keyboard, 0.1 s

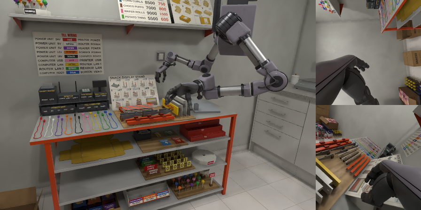R 35 330 1797, 2 100 0, -87 2 -50, 27, tips 15 26 124, 22 68 125, 5 68 125, -11 40 66, -27 38 60. L 105 279 925, -27 51 -81, 96 21 -19, 96, tips 15 12 123, 26 -105 124, 5 -106 125, -16 -106 122, -40 -102 103. Base. Camera 555, 1 29 96, 100 -2 0

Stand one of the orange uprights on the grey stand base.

B 4 13 3.5
